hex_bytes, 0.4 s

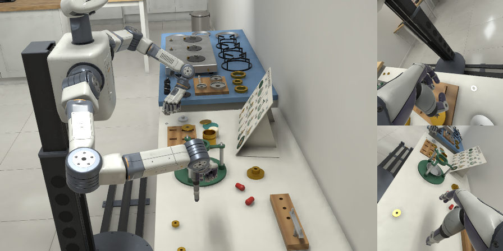R 3 874 1215, 0 100 0, 24 0 97, 96, tips 15 -9 124, 24 103 125, 6 103 125, -10 40 66, -21 39 59. L -120 967 1962, 0 100 -1, 72 0 69, 14, tips 17 -26 107, 17 -68 108, 6 -43 74, -10 -40 66, -22 -39 60. Base. Camera 1047, -2 47 88, 100 4 0

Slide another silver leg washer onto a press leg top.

800800800800800800000800800800800800800800800800800800800800800800AB4899A527FD7F3A16D9A800800800800800800800800800800800800800800800800800800
